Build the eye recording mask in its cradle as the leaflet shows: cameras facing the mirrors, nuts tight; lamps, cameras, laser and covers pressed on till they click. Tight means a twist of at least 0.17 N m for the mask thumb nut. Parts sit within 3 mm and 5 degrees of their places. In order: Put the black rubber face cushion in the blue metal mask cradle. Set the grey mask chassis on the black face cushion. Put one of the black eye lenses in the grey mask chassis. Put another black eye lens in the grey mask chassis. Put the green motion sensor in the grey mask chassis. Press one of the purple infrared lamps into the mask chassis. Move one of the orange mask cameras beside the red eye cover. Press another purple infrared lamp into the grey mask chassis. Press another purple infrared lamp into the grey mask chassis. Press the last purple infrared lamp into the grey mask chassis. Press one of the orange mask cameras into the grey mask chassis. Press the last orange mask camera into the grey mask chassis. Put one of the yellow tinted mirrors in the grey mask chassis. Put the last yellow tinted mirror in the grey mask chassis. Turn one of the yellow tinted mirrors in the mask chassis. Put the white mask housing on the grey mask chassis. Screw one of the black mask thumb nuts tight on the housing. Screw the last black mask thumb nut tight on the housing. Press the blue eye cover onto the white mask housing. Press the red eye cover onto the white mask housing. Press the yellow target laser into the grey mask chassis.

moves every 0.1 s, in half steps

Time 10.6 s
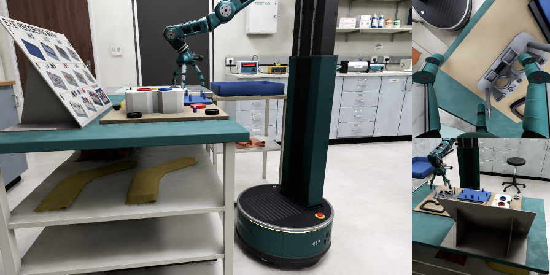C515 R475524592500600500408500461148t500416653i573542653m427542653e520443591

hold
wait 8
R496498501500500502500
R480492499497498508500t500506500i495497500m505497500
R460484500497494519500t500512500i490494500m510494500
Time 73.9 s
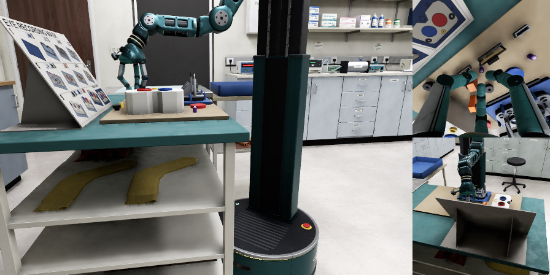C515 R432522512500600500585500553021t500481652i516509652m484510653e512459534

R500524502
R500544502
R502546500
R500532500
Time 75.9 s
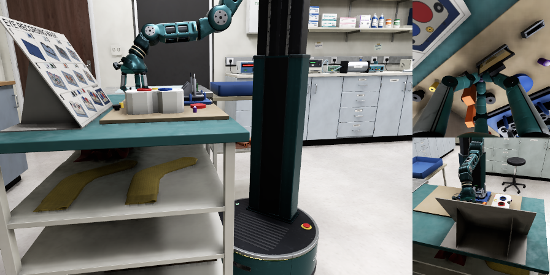C515 R433531513500600500585500553006t500489652i510506652m490506652e511459533

R522462497500500498500
R550448495501500496500
R578444493501498496500
R602458491501498494500
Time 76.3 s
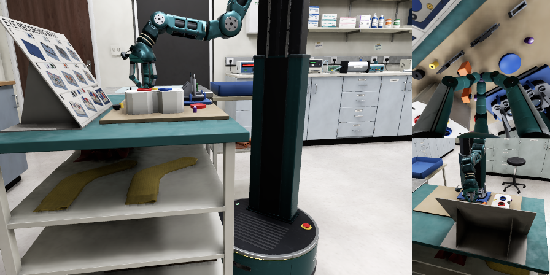C515 R445520511501600500584499554006t500489652i510506652m490506652e521464534

R616478489501498494500
R620492489501498494500
R614498490501498494500
R592502491501500494500
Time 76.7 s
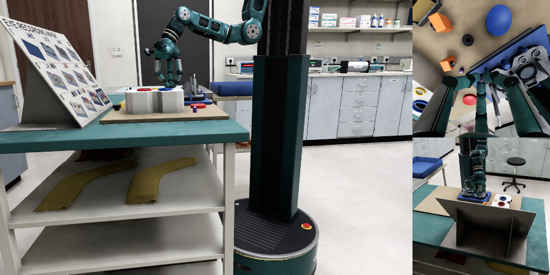C515 R468518509505600501583496555006t500489652i510506652m490506652e541471537

R564502493501500494500
R532502497
hold
R500500500
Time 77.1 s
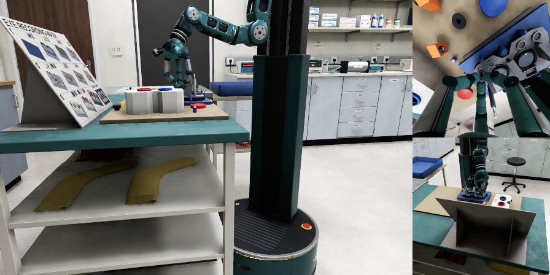C515 R475518508507600501583494555006t500489652i510506652m490506652e547472538

hold
R500502500
R500512500
R500522500498500498500
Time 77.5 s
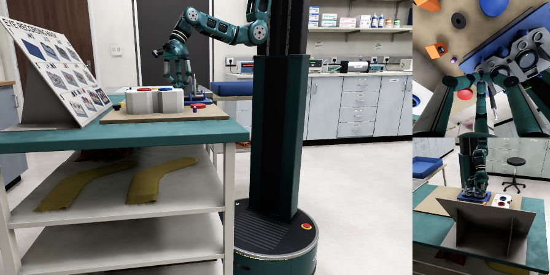C515 R475520508507600501583493555006t500489652i510506652m490506652e547472538

R500526500
R500524500
hold
R500504500
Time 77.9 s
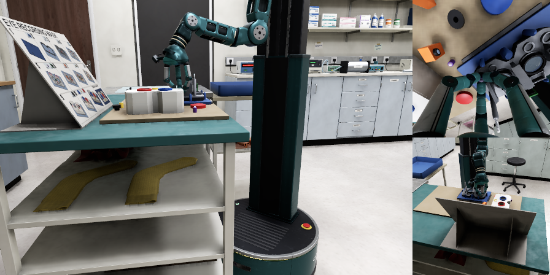C515 R474524508508600500583493555006t500489652i510506652m490506652e547472539

hold
hold
R500508500
R500514500
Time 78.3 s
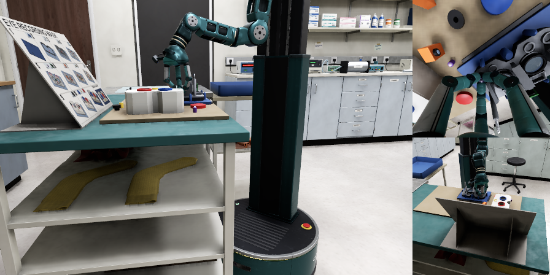C515 R474524508507600500583494555006t500489651i510506652m490506652e547472539

R500518500
R500522500
R502522500
hold
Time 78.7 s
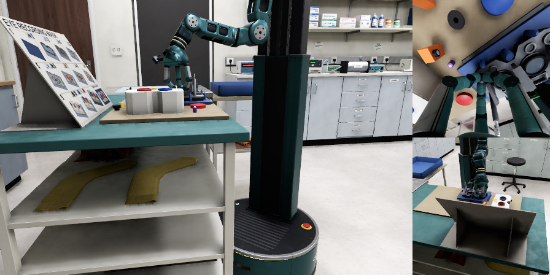C515 R474524508507600500583495555006t500489651i510506651m490506651e547472539

R502512500
R502504500
R500500500
R500498500
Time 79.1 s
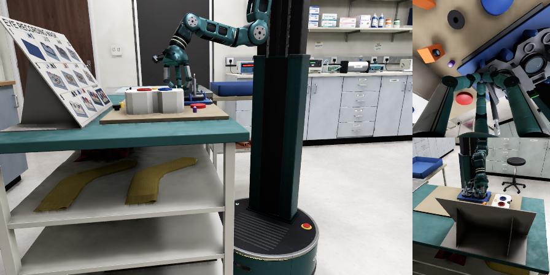C515 R474524508508600500583493555006t500489651i510506651m490506651e547472539

R500496500
hold
R500498500
hold
Rt500509495i487492492m514492492
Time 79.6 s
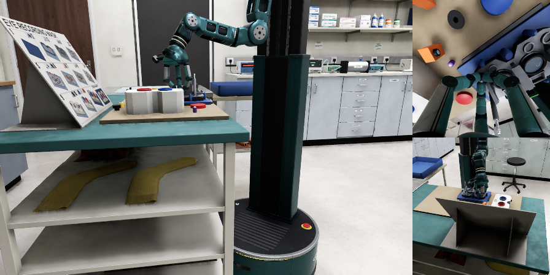C515 R474524508508600500583493555006t500489651i510506651m490506651e547472539

Rt500503499i495497498m505497498
Rt500499500i501500500m499500500
Rt500499500i501501500
Rt500498499i502501499m499501499
hold
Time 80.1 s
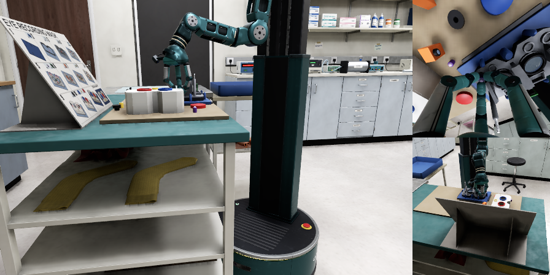C515 R474524508508600500583493555011t500486651i512507652m488507652e547472539

hold
Rm499500500
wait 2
R498484498500494500500t500499501i501500501
R495472497500484500500t500498501i501501501m499501500
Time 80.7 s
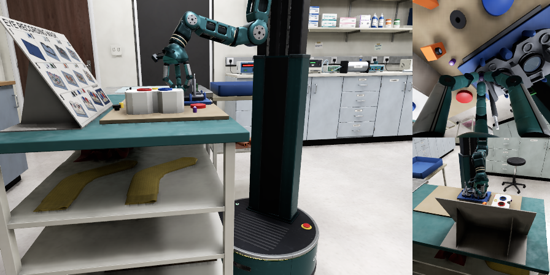C515 R474522508507600501582494558013t500486651i513508652m487507652e547472538

R486474490498464502500m498501501
R478486485496440503500t500495501i503502501m496502501
R467492479494420503500t500490501i508505501m492505501
R462496475494406501500t500489500i510506500m491505500
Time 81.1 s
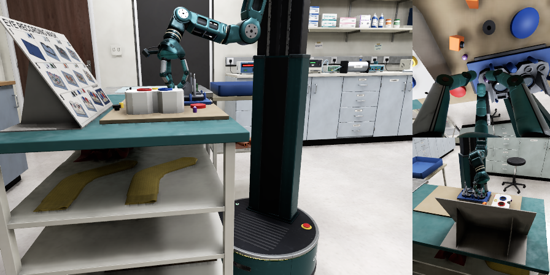C515 R469519505505600501547497588025t500478653i518510653m482510653e539471537

R460496473494400503500t500492500
R460496473494400503500
R460496473496398503500m498501500
R460494473497400505500
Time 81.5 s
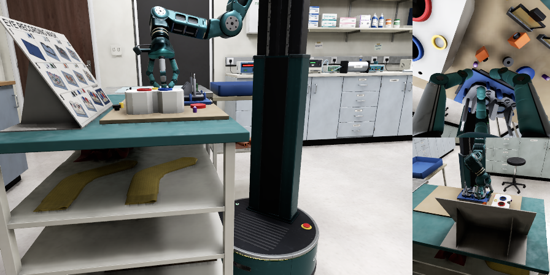C515 R460518499503600501476500597038t500473652i524514652m477513652e521464533

R462494473497406505500
R466496477498414502500
R475496481498434502500
R484498488498456500500
